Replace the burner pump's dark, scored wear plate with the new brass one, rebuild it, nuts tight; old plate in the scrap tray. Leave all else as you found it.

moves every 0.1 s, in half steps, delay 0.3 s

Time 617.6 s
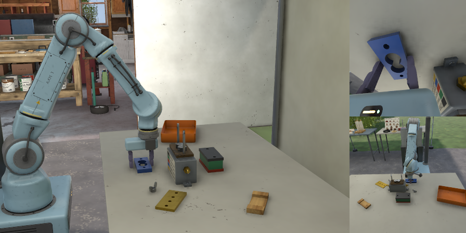C514 R480625557501600501598499522058e425512554

hold
R504494501
R506484501
R508460499
R509434497498500500479
R513414492
R522406487
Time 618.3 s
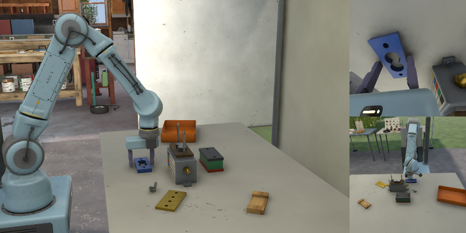C514 R481623557500600501598499522058e424512554

R532408481
R538408476
R543414473
R550416470
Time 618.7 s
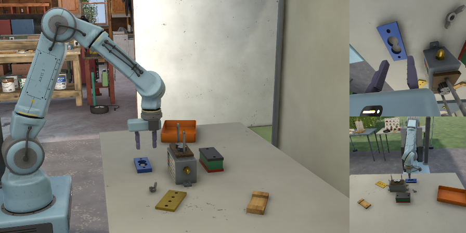C514 R484606555501600500598499522037e416508551

R558432465
R565446460502500500500
R565482460
R556522467
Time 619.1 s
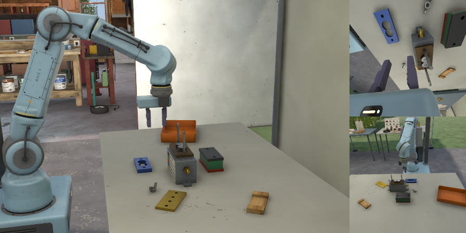C514 R493586550500600499598500521037e415508548

R542560477
R527582484
R513582492
R505570497
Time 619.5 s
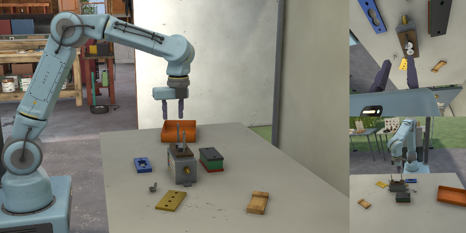C514 R507581542500600500598500521037e426512548

R496548497
R490530498
R490516498
hold
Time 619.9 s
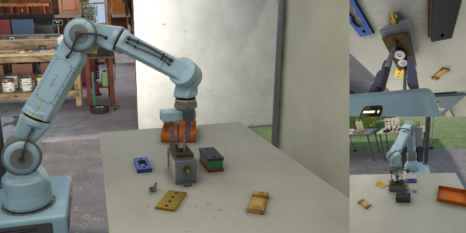C514 R510598539500600500598500521037e434517549

hold
R500500500500500500492
hold
hold
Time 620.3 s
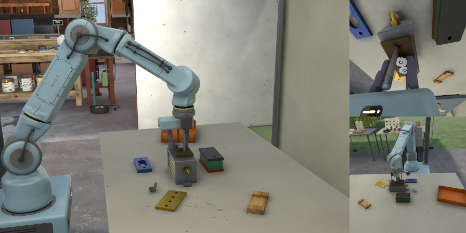C514 R509603539500600500598500521037e435517549

hold
R500498500500500500484
hold
R500500500
